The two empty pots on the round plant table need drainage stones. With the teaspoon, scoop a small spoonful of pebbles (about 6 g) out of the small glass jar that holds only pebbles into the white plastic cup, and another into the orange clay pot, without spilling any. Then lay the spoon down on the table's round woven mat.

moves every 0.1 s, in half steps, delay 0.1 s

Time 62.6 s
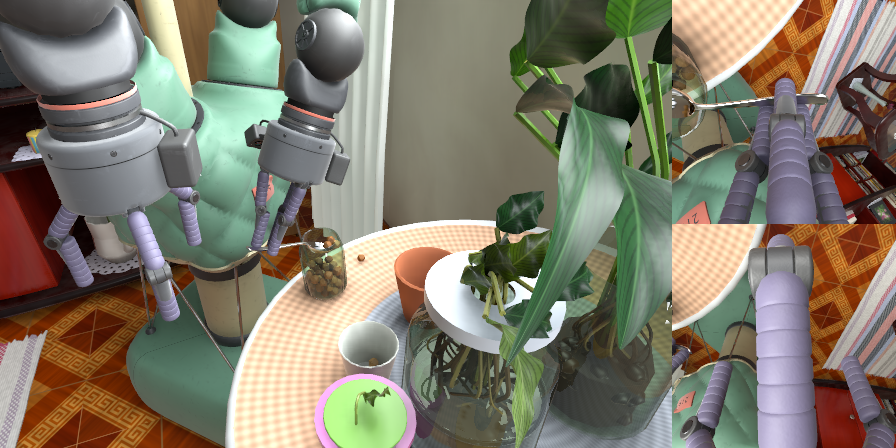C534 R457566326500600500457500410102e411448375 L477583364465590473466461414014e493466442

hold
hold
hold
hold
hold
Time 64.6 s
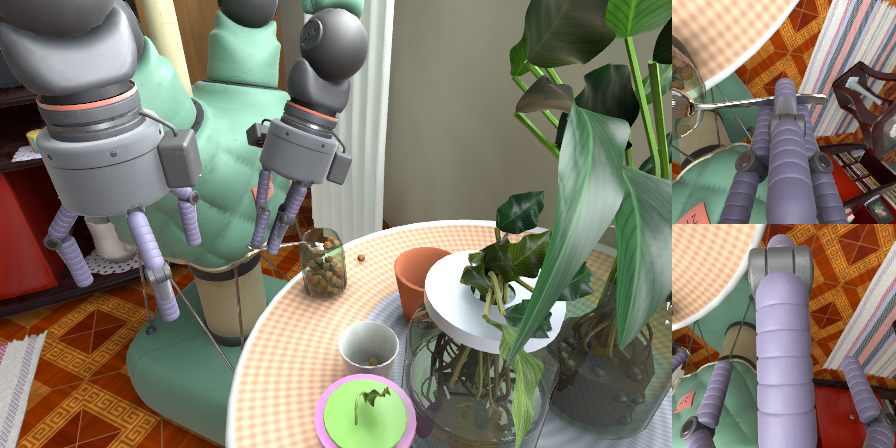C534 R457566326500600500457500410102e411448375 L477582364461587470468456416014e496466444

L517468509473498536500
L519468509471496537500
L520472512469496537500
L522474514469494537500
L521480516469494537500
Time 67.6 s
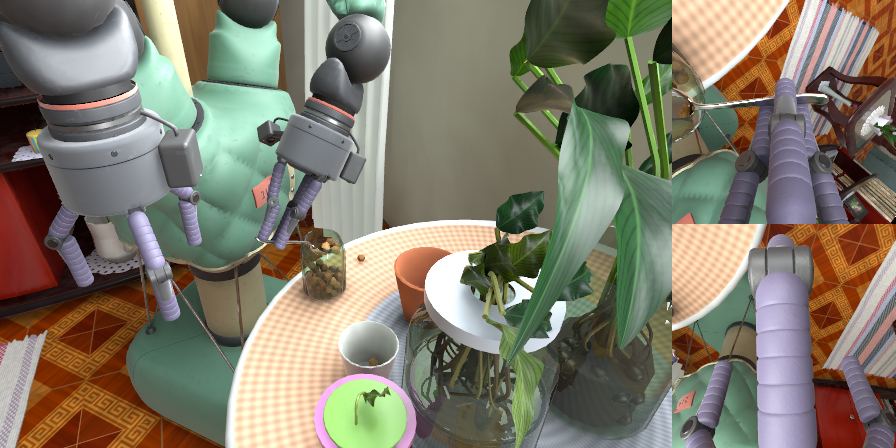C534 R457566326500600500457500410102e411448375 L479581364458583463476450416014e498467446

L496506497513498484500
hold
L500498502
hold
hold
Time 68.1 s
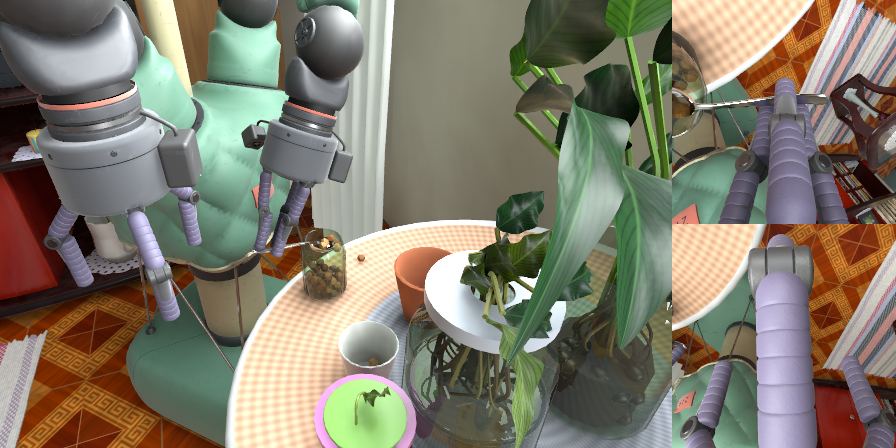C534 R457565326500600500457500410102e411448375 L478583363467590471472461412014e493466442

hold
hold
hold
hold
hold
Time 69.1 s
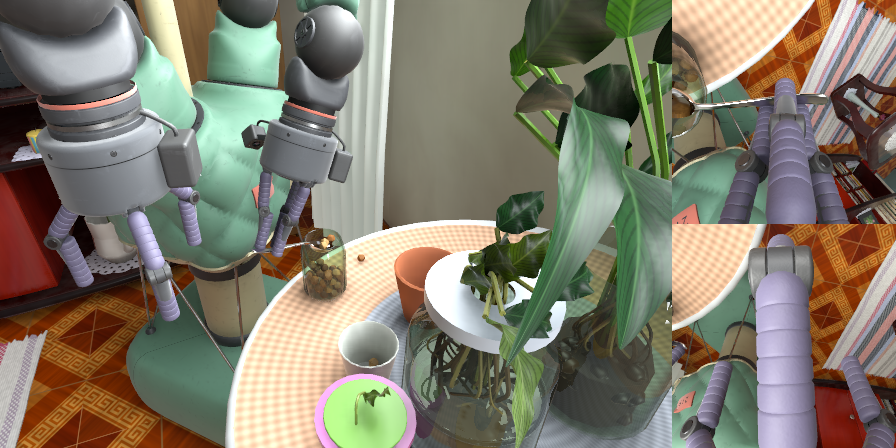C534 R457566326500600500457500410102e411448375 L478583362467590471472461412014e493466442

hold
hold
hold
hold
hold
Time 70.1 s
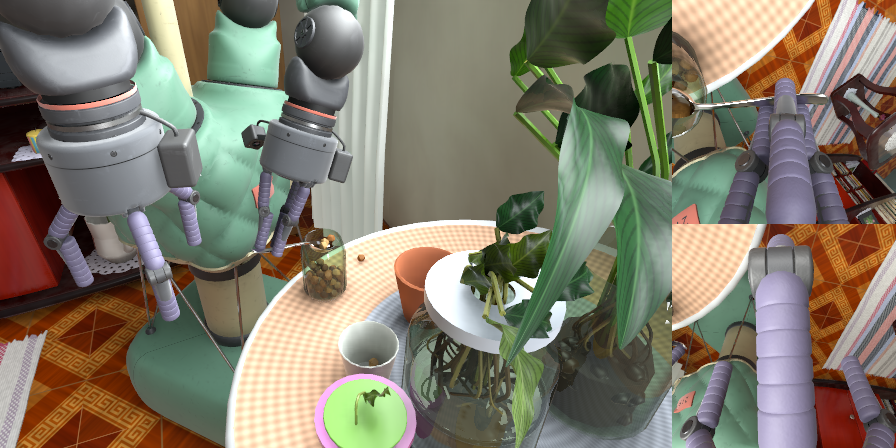C534 R457566326500600500457500410102e411448375 L478583362467590471472461412014e493466442

hold
hold
hold
hold
hold
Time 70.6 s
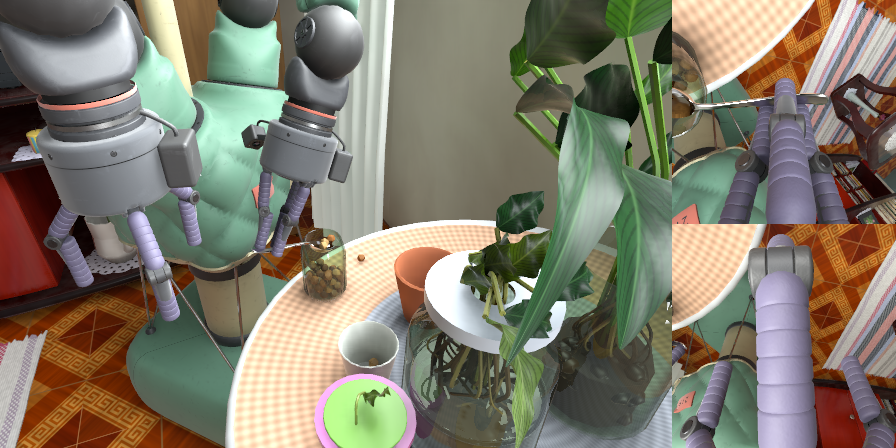C534 R457566326500600500457500410102e411448375 L478583362467590471472461412014e493466442

hold
hold
hold
hold
hold
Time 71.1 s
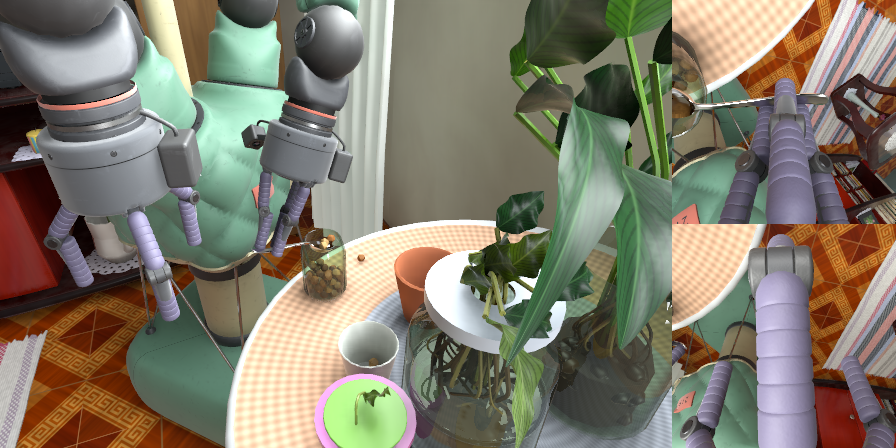C534 R457566326500600500457500410102e411448375 L478583362467590471472461412014e493466442

hold
hold
hold
L499494504503504507500
L499492504508508514500
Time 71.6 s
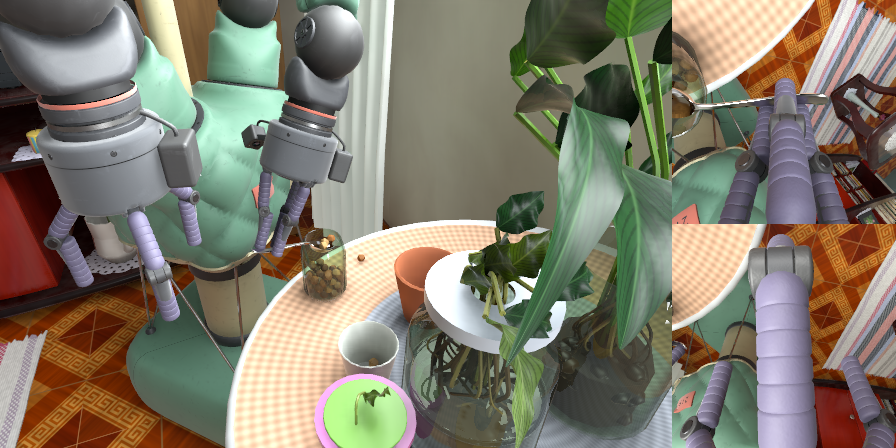C534 R457566326500600500457500410102e411448375 L478583363467590471472461412014e493466442

L501490504514514523500
L503488507517518528500
L503488507519522532500
L503486507518522534500
L503488507517520530500
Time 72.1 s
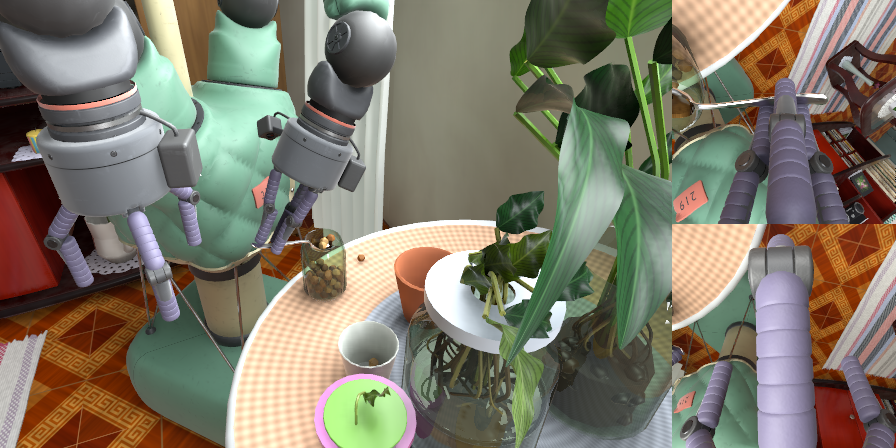C534 R457566325500600500457500410102e411448375 L478581363452586483469465412014e497472439

L503490507514516523500
L501492504508510514500
L501494504505506507500
hold
hold
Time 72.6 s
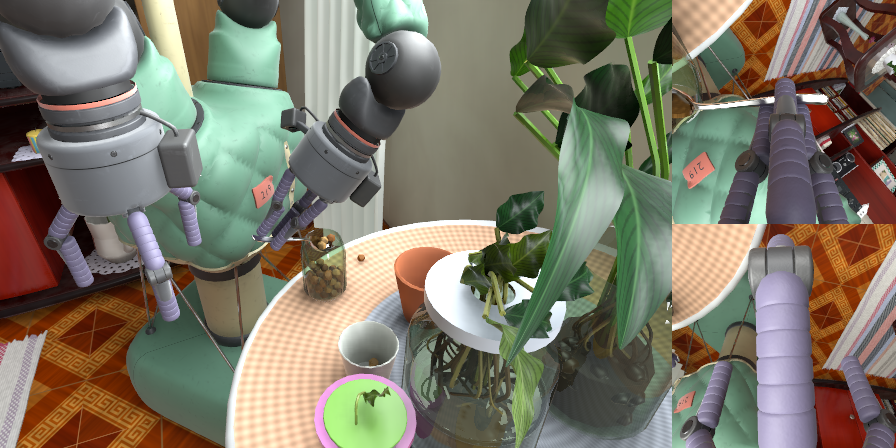C534 R457566326500600500457500410102e411448375 L479580364438578497465468412014e501480434

hold
hold
hold
hold
hold
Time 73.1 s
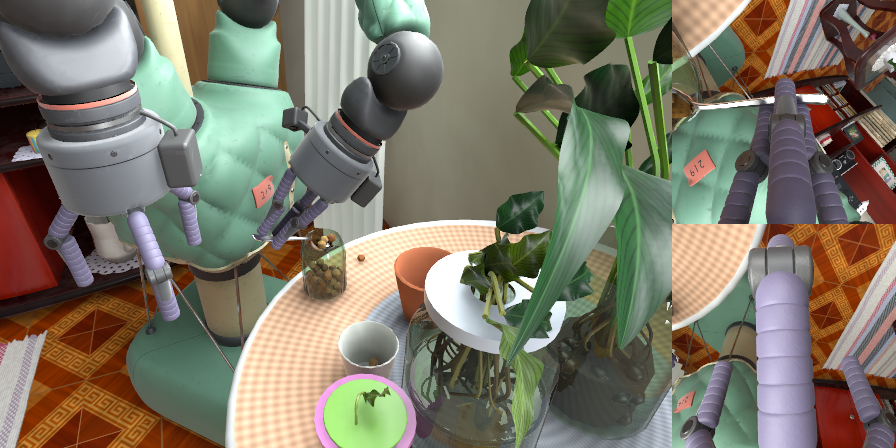C534 R457566326500600500457500410102e411448375 L479580364437578497464468412014e501480434

hold
hold
hold
hold
hold
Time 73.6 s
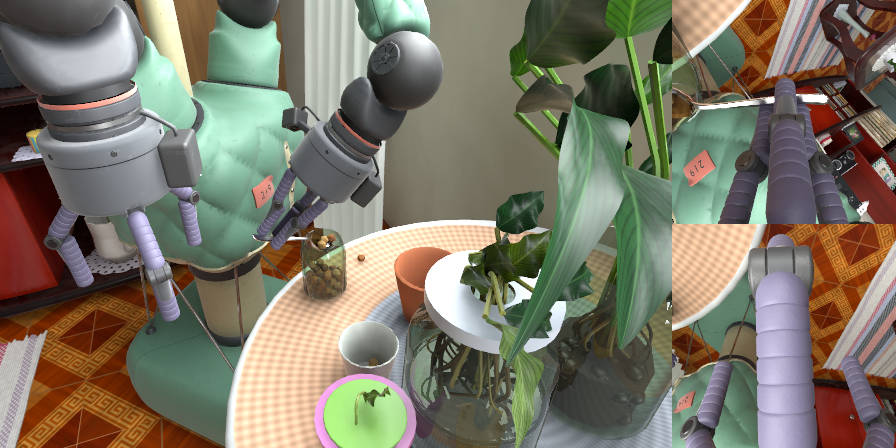C534 R457566326500600500457500410102e411448375 L479580364437578497464468412014e501480434

L500494502494496499500
L500494502486492498500
L499490504479486494500
L502488502473482493500
L503488505471480491500
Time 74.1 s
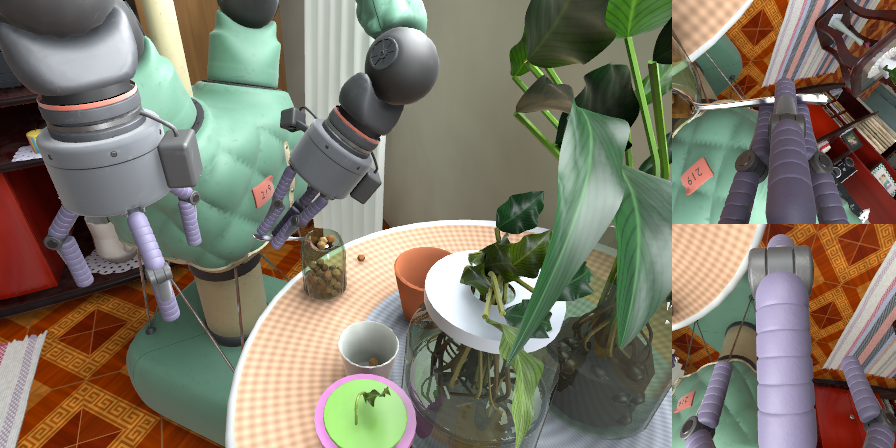C534 R457566326500600500457500410102e411448375 L479579364439579488468462413014e501475439

L503488505469478490500
L503488505469476492500
L503488505471476493500
L503490505475480493500
L503492505481484494500
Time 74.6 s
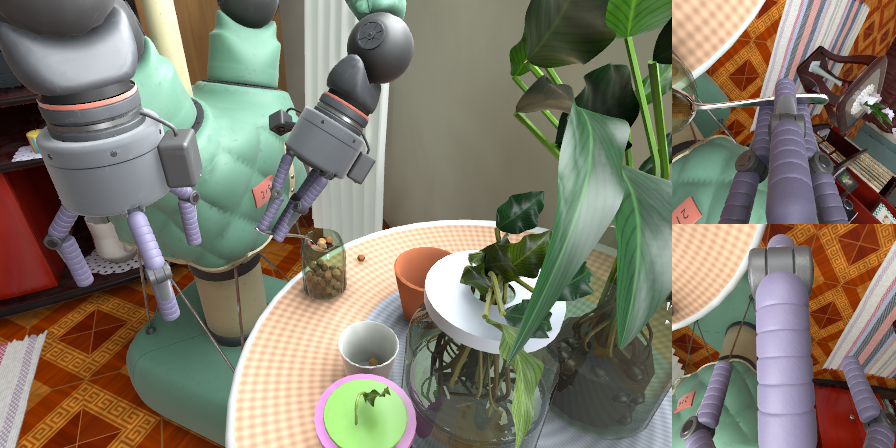C534 R457565326500600500457500410102e411448375 L480578364447577464478446418014e501468447

L504494503489490496500
hold
hold
hold
hold
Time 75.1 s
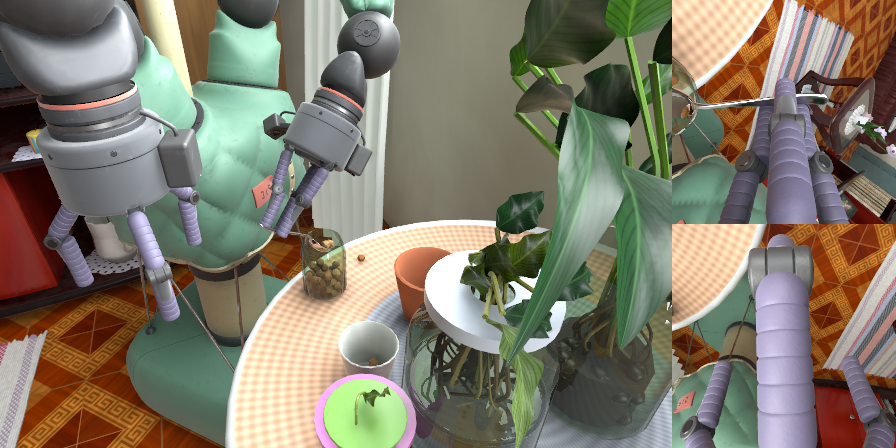C534 R457566326500600500457500410102e411448375 L480577364452574453483440422014e501466450

hold
hold
hold
L496498499505500495500
L492500497512502488500
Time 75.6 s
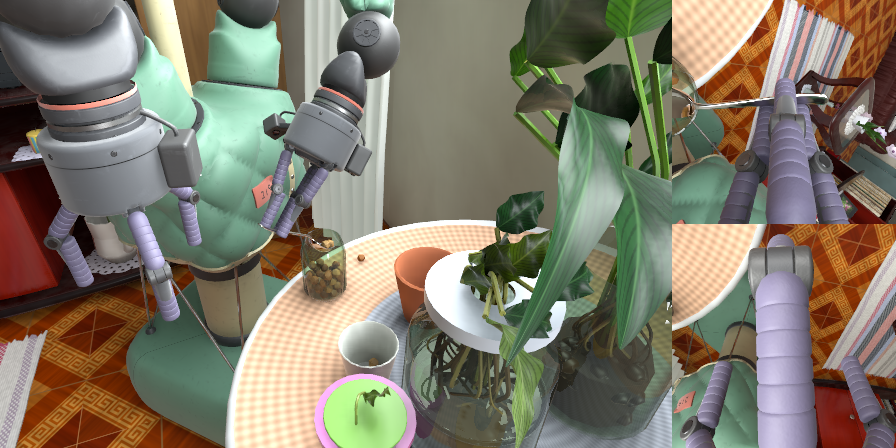C534 R457566326500600500457500410102e411448375 L480577364452574454483440422014e501466450

L485502493522504480500
L483504491529504473500
L484502489532502469500
L488498490530500467500
L502488488523496472500
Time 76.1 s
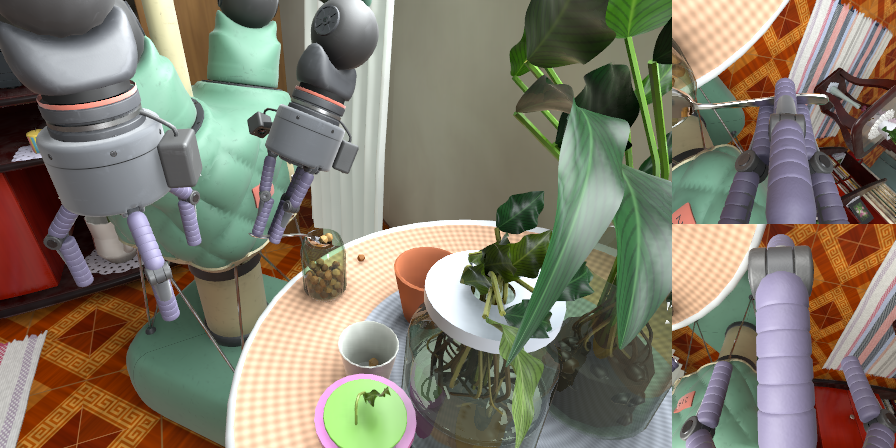C534 R457566325500600500457500410102e411448375 L478578363462587467474456414014e494464445

L519478487514494478500
L549474478502492488500
L572476472492490497500
L596476465485486503500
L606478462483484505500
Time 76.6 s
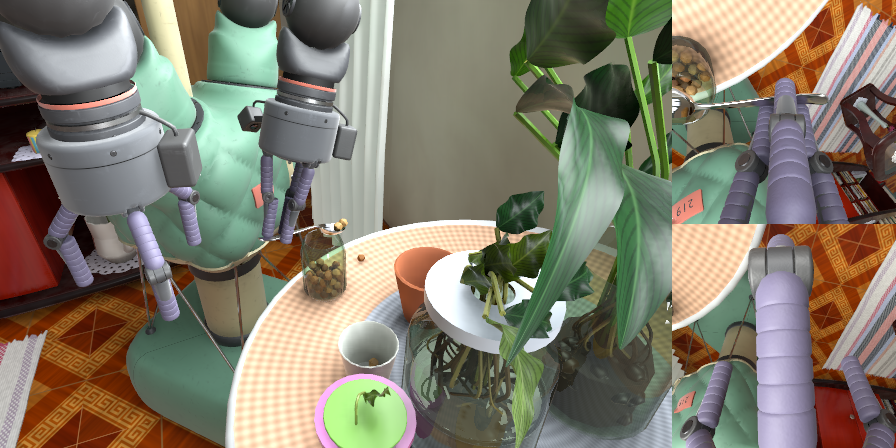C534 R457565326500600500457500410102e411448375 L485575358476593473473467410014e493464443

L608482463481484505500
L602486466481484503500
L593494468480482500500
L582500472478482496500
L565508479481484494500
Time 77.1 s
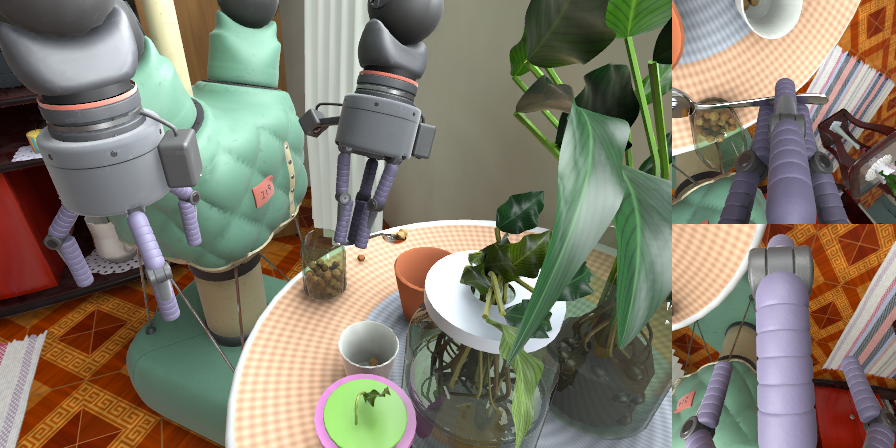C534 R457566326500600500457500410102e411448375 L505572350476588460484455412014e501468445

L547512486485486493500
L528510493491490494500
hold
hold
hold
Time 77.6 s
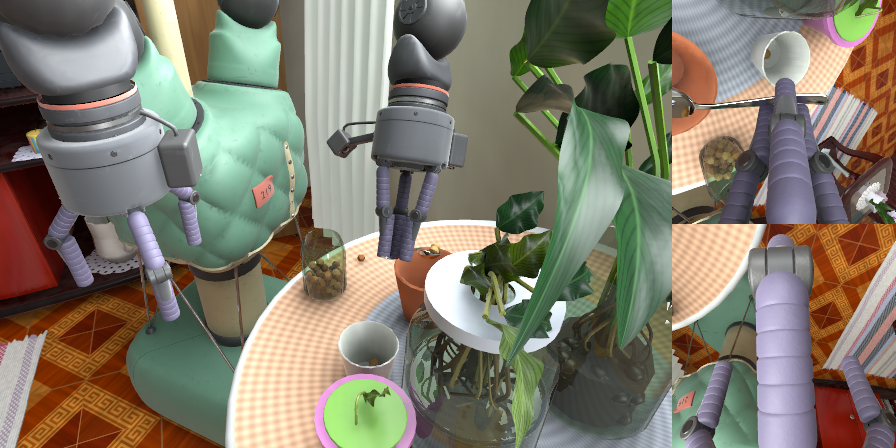C534 R457566326500600500457500410102e411448375 L515575347483585449490447416014e505471446

hold
hold
hold
L499496504491498503500
L501496506482496507500
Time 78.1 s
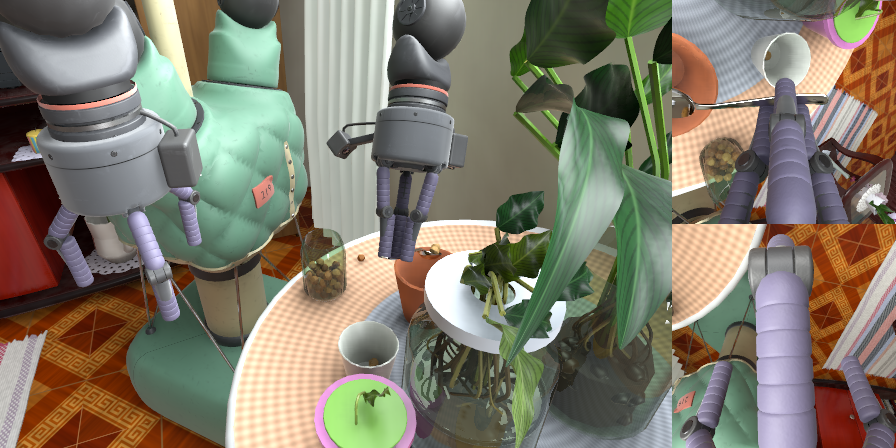C534 R457566326500600500457500410102e411448375 L515575347484585449490447416014e505471446

L504498509474494509500
L508500512470492511500
L510500514467492514500
L513498517464490518500
L515494519462492521500
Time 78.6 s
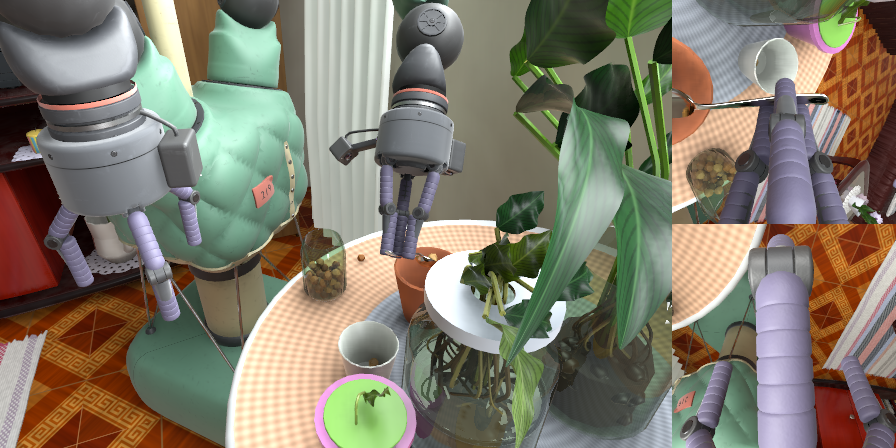C534 R457566326500600500457500410102e411448375 L516575349480572433498432427014e509473452

L519490520459492525500
L522488522460494527500
L524486525460496529500
L524486525460498529500
L522490526462500532500
